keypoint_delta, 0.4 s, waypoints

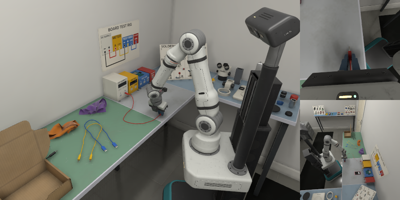R 86 784 1148, 26 90 35, 81 0 -59, 10. Base. Camera 800, 1 51 86, 100 -2 0

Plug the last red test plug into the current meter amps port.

R492450527481500503470500525
